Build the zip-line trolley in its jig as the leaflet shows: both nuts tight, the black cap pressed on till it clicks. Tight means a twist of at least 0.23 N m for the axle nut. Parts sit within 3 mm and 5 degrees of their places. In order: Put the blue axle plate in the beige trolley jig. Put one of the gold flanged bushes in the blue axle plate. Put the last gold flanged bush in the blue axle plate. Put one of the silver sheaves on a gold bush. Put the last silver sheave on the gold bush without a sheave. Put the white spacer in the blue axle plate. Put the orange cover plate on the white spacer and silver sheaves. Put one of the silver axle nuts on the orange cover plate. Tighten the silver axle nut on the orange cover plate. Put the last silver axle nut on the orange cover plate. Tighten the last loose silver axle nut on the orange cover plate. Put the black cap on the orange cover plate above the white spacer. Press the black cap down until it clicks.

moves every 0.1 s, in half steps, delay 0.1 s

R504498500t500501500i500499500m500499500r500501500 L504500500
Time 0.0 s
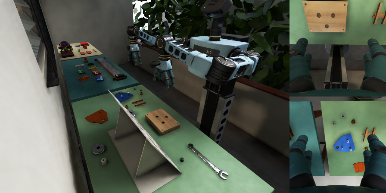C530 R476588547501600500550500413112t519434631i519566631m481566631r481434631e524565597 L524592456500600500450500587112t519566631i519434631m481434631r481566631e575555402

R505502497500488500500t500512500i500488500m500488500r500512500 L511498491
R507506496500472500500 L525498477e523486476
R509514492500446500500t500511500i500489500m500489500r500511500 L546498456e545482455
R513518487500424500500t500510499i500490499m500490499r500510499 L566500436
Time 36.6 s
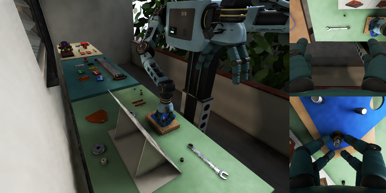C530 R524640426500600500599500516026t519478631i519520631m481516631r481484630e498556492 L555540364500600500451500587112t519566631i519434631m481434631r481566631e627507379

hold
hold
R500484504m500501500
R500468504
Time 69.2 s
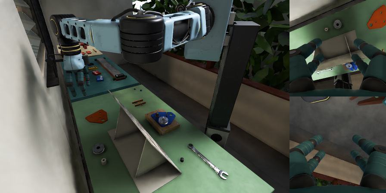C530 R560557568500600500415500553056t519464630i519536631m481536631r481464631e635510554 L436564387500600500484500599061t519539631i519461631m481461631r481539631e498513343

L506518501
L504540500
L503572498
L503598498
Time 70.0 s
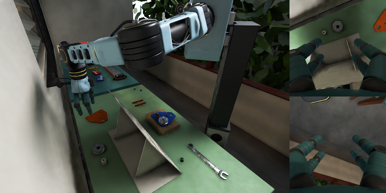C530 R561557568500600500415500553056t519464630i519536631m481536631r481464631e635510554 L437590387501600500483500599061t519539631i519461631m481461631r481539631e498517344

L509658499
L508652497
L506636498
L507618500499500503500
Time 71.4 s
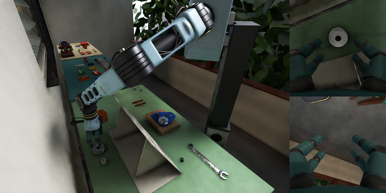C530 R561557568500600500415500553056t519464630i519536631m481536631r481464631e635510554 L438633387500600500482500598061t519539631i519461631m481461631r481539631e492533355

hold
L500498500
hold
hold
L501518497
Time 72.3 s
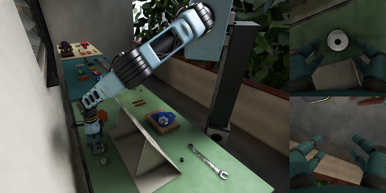C530 R561557568500600500415500553056t519464630i519536631m481536631r481464631e635510554 L438639387500600500482500598061t519539631i519461631m481461631r481539631e491536358

L502550499
L503538498
L502528499
L502516499
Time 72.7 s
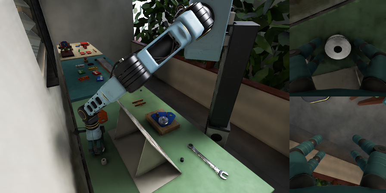C530 R561557568500600500415500553056t519464630i519536631m481536631r481464631e636510554 L438647387500600500482500598061t519539631i519461631m481461631r481539631e490541363

hold
hold
hold
Lt500494500i500506500m500506500r500494500
Lt500488500i500512500m500512500r500488500
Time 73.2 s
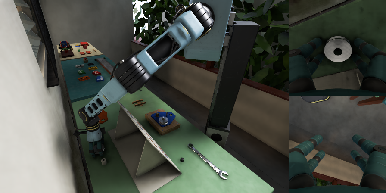C530 R561557568500600500415500553056t519464630i519536631m481536631r481464631e635510554 L438649387500600500482500598061t519539631i519461631m481461631r481539631e490543364

Lt500488500i500512500m500512500r500488500
Lt500488500i500512500m500512500r500488500
Lt500489500i500512500m500512500r500488500
Lt500498499i500503499m500503499r500497499
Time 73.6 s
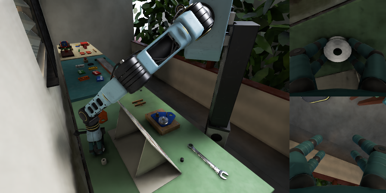C530 R561557568500600500415500553056t519464630i519536631m481536631r481464631e635510554 L438649387500600500482500598037t519526631i519473631m481472631r481527631e490543364

Lt500495498i500509497m500510497r500492497
Lt500491496i500515495m500517495r500486495
hold
hold
hold
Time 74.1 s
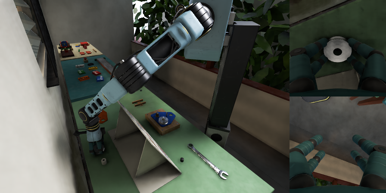C530 R561557568500600500415500553056t519464630i519536631m481536631r481464631e635510554 L438649387500600500482500598035t519526630i519474631m481474631r481526630e490543364

hold
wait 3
L502490499
L503478501499500503500
L502458499
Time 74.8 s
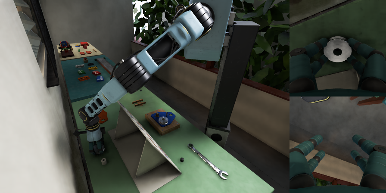C530 R561557568500600500415500553056t519464630i519536631m481536631r481464631e635510554 L438648387500600500482500598035t519526630i519474631m481474631r481526630e490542364

L502440499499500503500
L500412500499506503500
L501386502499512503500
L499360503499518503500
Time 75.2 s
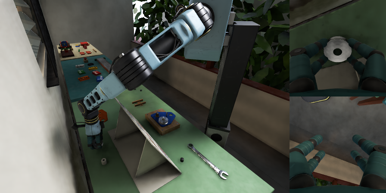C530 R561557568500600500415500553056t519464630i519536631m481536631r481464631e636510554 L438640387498600499483500599035t519526630i519474631m481474631r481526630e491536358

L499342503501520502500
L500330504501522502500
L500324504501524502500
L500322504500524500500
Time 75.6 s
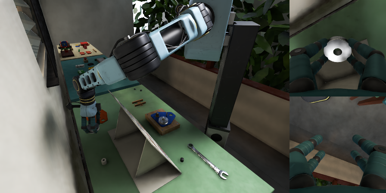C530 R561557568500600500415500553056t519464630i519536631m481536631r481464631e635510554 L437611388495600500496500600035t519526630i519474631m481474631r481526630e495525348

L504324509500524500500
L518330524500524500500
L537342543500524500500
L567374571501524502500
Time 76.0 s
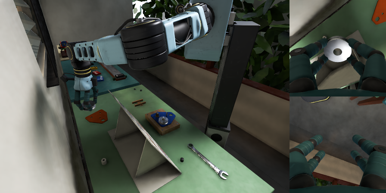C530 R561557568500600500415500553056t519464630i519536631m481536631r481464631e635510554 L438582391493600501509500600035t519526630i519474631m481474631r481526630e500516342

L594412594501524502500
L614454610501524502500
L623486618500524500500e475502516
L627518616500524500500
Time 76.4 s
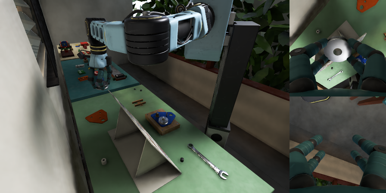C530 R561557568500600500415500553056t519464630i519536631m481536631r481464631e635510554 L454568406491600502523500597035t519526630i519474631m481474631r481526630e501513341

L627544609500524500500
L624572594503524501500
L620596580503524501500
L615614564503524501500
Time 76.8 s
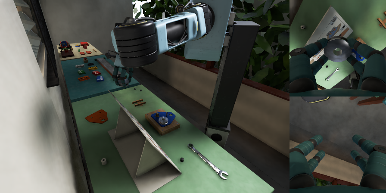C530 R561557569500600500415500553056t519464630i519536631m481536631r481464631e635510554 L474576423490599502536501593035t519526630i519474631m481474631r481526630e495516346

L611626555503524501500
L607634548506524501500
L603638545506524501500
L602638544504524502500e491586563
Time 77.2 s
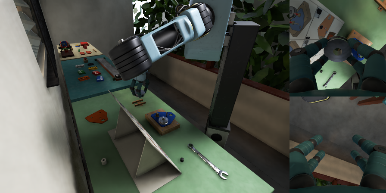C530 R561557569500600500415500553056t519464630i519536631m481536631r481464631e635510554 L492597433490599505549501587035t519525630i519474631m481474631r481525630e490528354

L601634542504522502500
L593620540504520502500
L583602532504518502500
L567578526504516502500
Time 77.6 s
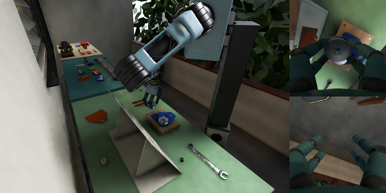C530 R561557569500600500415500553056t519464630i519536631m481536631r481464631e635509554 L508619440489599507559501581035t519526630i519474631m481474631r481525630e489542365

L550556518504512502500
L530532509
hold
hold
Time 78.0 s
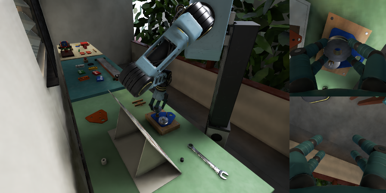C530 R561557569500600500415500553056t519464630i519536631m481536631r481464631e635509554 L515628443488599509564500577035t519526630i519474631m481474631r481525630e491550372

hold
L502500499t499492499i501514496m501515495r501487497
hold
L503502498
L504506500t499491498i501514496m501514495r501486496
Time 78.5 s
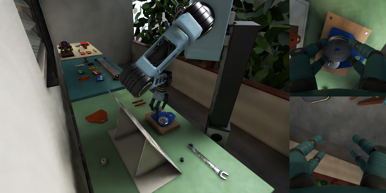C530 R561557569500600500415500553056t519464630i519536631m481536631r481464631e635509554 L516629443489599509564500577035t519526631i519475630m481474631r481526631e492551372

L506510498499500498500
L504512500
L503512498
L502512499
